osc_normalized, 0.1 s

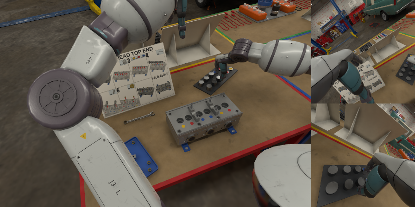R 861 -321 55, -1 -1 -100, 98 -20 -1, 27, tips 21 25 153, 22 92 154, 9 54 93. L 804 -16 438, 0 0 -100, -100 0 0, 119, tips 22 14 152, 30 -130 154, 6 -130 154. Base. Camera 169 248 752, 66 -16 -73, -32 -94 -9

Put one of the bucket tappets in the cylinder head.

[-0.002, -0.001, -0.026, 0.000, 0.000, 0.000, 0.79, 0.000, 0.023, 0.000, 0.003, -0.022, 0.000, 0.000, 0.000, 0.000, 0.000, 0.000, 0.000, 0.000, 0.000, 0.000, -1.00, 0.000, 0.000, 0.000, 0.000, 0.000, 0.000, 0.000, 0.000, 0.000, 0.000, 0.000, 0.000]
